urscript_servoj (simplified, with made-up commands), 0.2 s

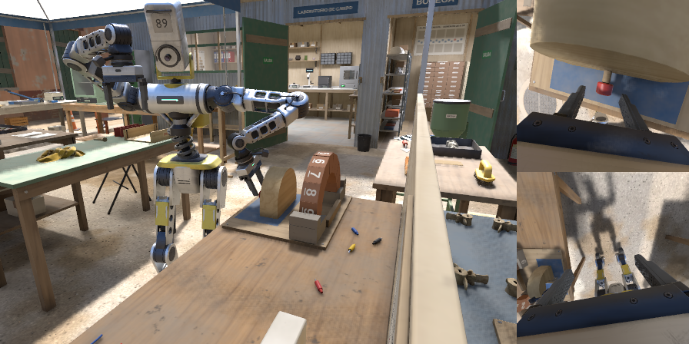R joints 124 8 -96 74 -57 98 -114, 427 8 409, 0 0 -100, 0 -100 0, 110. L joints 26 88 -64 138 -123 91 -50, 192 384 70, -19 35 -92, 93 -23 -28, 62. Torso joints 460. Base. Camera 1370 623 507, -94 -19 -30, -20 98 -1
right: servoj([2.1655, 0.1409, -1.6815, 1.2891, -0.9980, 1.7128, -1.9853])
right: rq_move(0)
left: servoj([0.4607, 1.5357, -1.1101, 2.4106, -2.1409, 1.5904, -0.8712])
left: rq_move(112)
set_torso([0.460])
set_base([0.000, 0.000, 0.0000])

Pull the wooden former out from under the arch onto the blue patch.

left: servoj([0.5262, 1.5804, -1.0379, 2.4788, -2.0211, 1.6683, -0.8807])
